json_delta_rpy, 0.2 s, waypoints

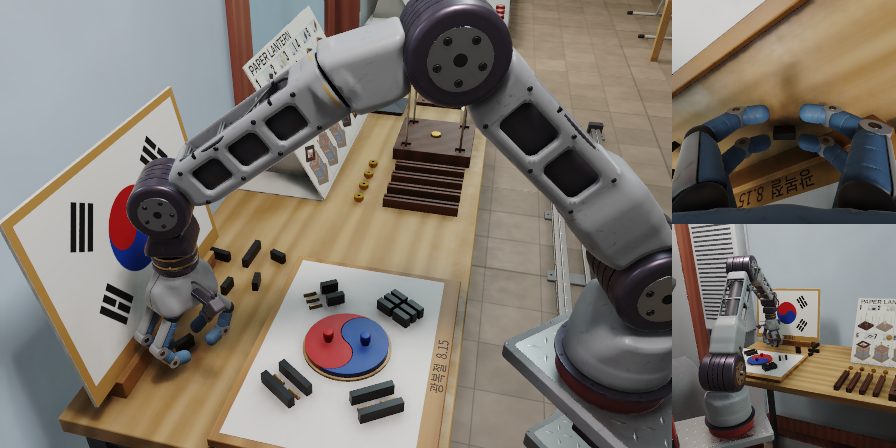R 869 -295 16, 0 0 -100, 95 31 0, 29, tips 18 -22 131, 18 23 131, -18 23 131, -18 -23 131. Base. Camera 1004 362 666, -41 -72 -57, -87 49 0

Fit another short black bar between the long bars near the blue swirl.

{"arm": {"position": {"x": 0.0, "y": 0.0, "z": -2.8}, "rotation": {"roll": 0.0, "pitch": 0.0, "yaw": -0.1}, "grip": 0.17, "thumb": {"thumb_x": 0.0, "thumb_y": 3.7, "thumb_z": -0.1}, "index": {"index_x": 0.0, "index_y": -5.0, "index_z": 0.0}, "middle": {"middle_x": 0.0, "middle_y": -5.0, "middle_z": 0.0}, "ring": {"ring_x": 0.0, "ring_y": 5.0, "ring_z": 0.0}}, "base": {"forward": -0.2, "left": -0.2, "turn_left": 0.0}}
